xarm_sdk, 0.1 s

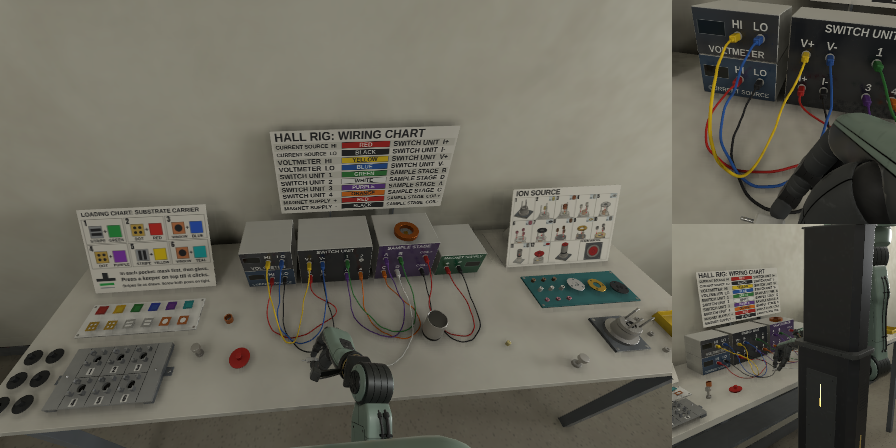R 2 403 59, -50 4 -87, 11 99 -1, 0, tips 20 40 148, 22 67 150, 8 52 79, -13 50 70. Base. Head 86 42. Camera 36 83 840, 5 74 -67, 100 -7 0
arm.set_servo_cartesian([1.6, 403.4, 58.8, -179.0, -30.0, 173.1])
arm.set_gripper_position(3)
arm.move_thumb(19.5, 40.1, 148.5)
arm.move_index(22.0, 67.3, 150.3)
arm.move_middle(8.3, 52.1, 78.6)
arm.move_ring(-13.3, 49.8, 70.2)
base.move(0.0, 0.0, 0.0)
head.move(85.9, 41.9)

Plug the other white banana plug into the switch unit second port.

arm.set_servo_cartesian([4.9, 405.6, 83.7, -179.0, -30.0, 164.6])
arm.set_gripper_position(1)
arm.move_thumb(21.5, 52.1, 145.5)
arm.move_index(24.0, 55.3, 146.3)
arm.move_middle(8.3, 53.1, 76.6)
arm.move_ring(-13.3, 50.5, 68.2)
base.move(-0.1, 0.0, 0.0)
